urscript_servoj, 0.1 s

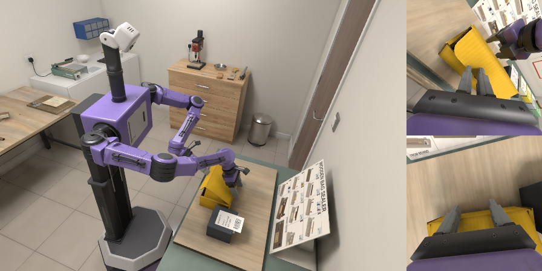R joints 90 11 69 68 53 72 54, 654 -45 89, 43 -6 -90, -14 -99 -1, 66. L joints 72 29 76 122 -26 101 107, 480 11 115, 84 -11 -54, 24 -81 54, 16. Torso joints 836. Base. Camera 597 -859 991, -14 79 -59, 97 21 6
servoj([1.5780, 0.1988, 1.2034, 1.1865, 0.9193, 1.2515, 0.9505]) # right
rq_move(76) # right
servoj([1.2499, 0.5072, 1.3234, 2.1263, -0.4467, 1.7698, 1.8668]) # left
rq_move(212) # left
set_torso([0.836])
set_base([0.000, 0.000, 0.0000])

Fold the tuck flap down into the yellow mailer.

servoj([1.5716, 0.1941, 1.1998, 1.1825, 0.9259, 1.2539, 0.9402]) # right
rq_move(75) # right
servoj([1.2491, 0.5076, 1.4336, 2.0522, -0.1460, 1.6799, 1.7695]) # left
rq_move(211) # left
set_base([0.000, 0.000, 0.0005])
